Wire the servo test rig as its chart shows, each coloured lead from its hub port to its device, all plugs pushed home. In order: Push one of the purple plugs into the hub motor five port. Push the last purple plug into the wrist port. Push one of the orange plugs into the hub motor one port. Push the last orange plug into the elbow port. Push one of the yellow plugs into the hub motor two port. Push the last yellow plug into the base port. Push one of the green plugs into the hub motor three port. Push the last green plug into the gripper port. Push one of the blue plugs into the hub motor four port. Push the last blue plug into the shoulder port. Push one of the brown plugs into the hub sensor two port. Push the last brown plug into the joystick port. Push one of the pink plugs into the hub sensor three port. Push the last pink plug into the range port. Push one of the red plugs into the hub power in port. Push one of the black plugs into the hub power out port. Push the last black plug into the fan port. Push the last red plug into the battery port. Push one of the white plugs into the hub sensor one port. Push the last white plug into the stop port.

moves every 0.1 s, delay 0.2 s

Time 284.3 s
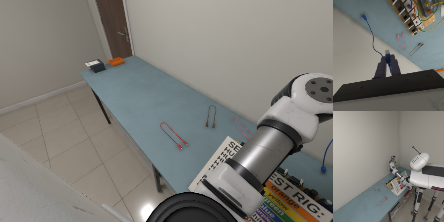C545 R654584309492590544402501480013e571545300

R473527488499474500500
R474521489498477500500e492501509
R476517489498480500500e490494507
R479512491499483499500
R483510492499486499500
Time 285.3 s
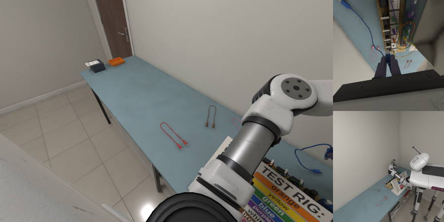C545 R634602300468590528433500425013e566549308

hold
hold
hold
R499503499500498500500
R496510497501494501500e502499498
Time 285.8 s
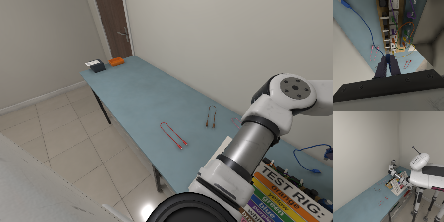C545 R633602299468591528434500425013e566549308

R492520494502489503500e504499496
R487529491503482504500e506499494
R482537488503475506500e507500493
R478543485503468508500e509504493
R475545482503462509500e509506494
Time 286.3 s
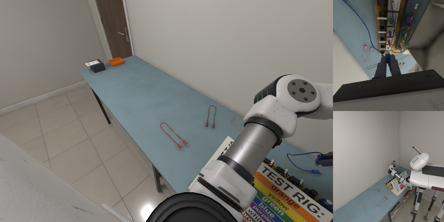C545 R629611297459588524449500414013e567549307

R473545480502457510500e506507497
R474541480500454510500e502508502
R479536482499455509500e499509506
R484530485498458508500e494507509
R488524488497464507500e492507511
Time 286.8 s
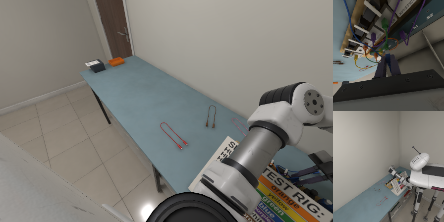C545 R617633287439578489517500401013e570552305

R492518492496470505500e491505511
R495513494497479504500e493502507
R498507497498487502500
R499503499
R500501500
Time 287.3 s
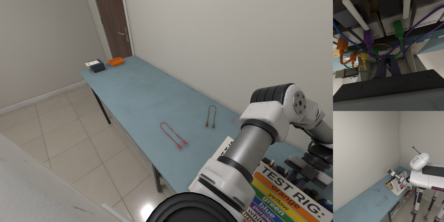C545 R612643282445571455564500423013e567555309

hold
hold
R500501500499500501500
R499502501498501501500e499509504
R499505501e499513506
R500506500499500501500e498513506
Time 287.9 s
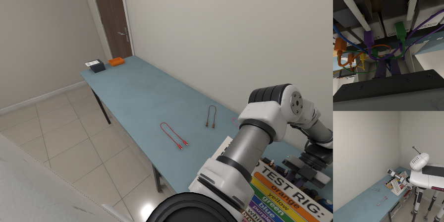C545 R612644282446569453566500425013e567555310

R501505498e498510504
R501503497e499508503
R501503498e497508504
R500504499e498508504
R500505499e498509504
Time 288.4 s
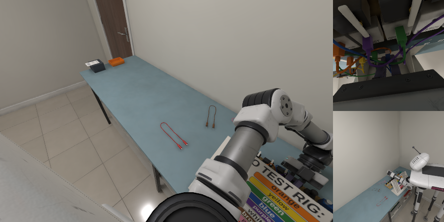C545 R612646282445568452565499424013e566561312

R500506499e499508503
Re498506503
hold
hold
hold
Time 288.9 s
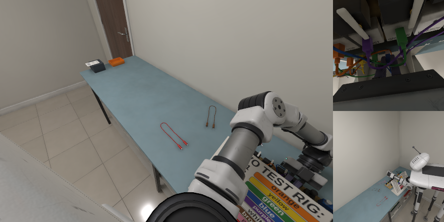C545 R612647282444568452565500424013e565565314

R500503499
R500501499
R501497499
R501494499
R500493499
R499494500
R500496500
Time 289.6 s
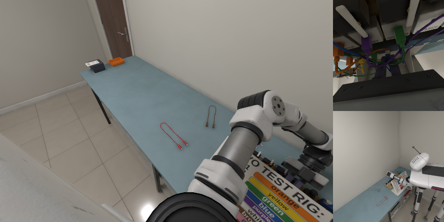C545 R612645282445568452565499424013e565564314

hold
hold
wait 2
R500498500
R500496500
R500492500
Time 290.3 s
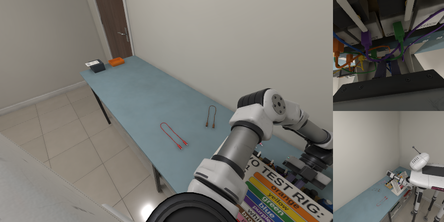C545 R612644282445568452565499424013e564563314

R500490500
R500491500
R500494500
R500497500
R500498500
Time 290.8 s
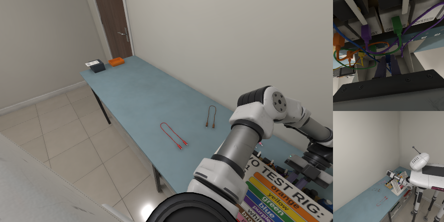C545 R612640282445569452565499424013e564561314

hold
hold
hold
R499502500
R498504500
R496507501
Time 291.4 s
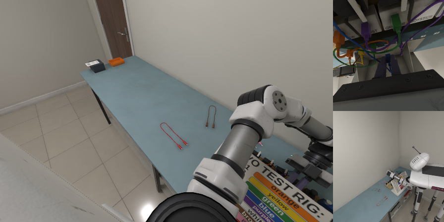C545 R612639282445568452565499424013e563560314

R496509501500500499500
R495511501
R496511501
R496508501
R498505500
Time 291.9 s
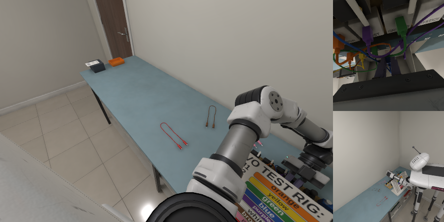C545 R610643282446569452565499424013e562561315

R499503500
hold
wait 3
R500502500
R501503500
R503503499
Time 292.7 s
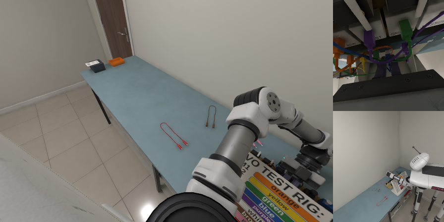C545 R610645282446569452565499424013e562563316

R506501497
R510500496
R514500496
R516501499
R516501502
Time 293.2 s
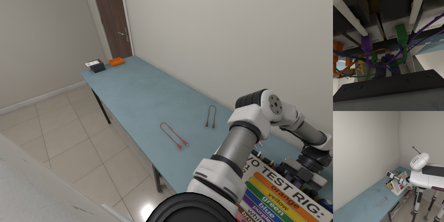C545 R612646281446569452565499424013e564564315

R513500504
R509498503
R502495501
R495492500
R489493500
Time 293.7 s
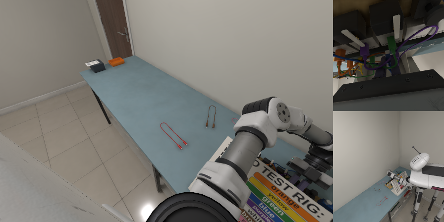C545 R619646282446569452565499424013e569568311

R486496500
R487499499
R490500499
R494500500
hold
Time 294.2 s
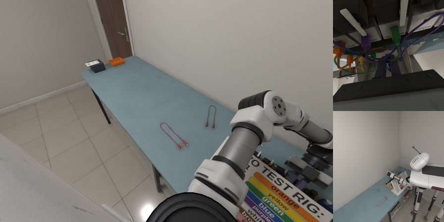C545 R614644282446569452565499424013e565564314

hold
hold
hold
R495500501
R491501502
R492504503e496496502
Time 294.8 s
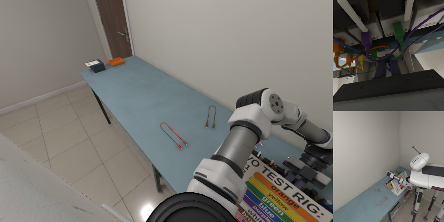C545 R612644282446569452565499424013e564563315

R495507502
R498507500
R500505500
R502502499
R505501498
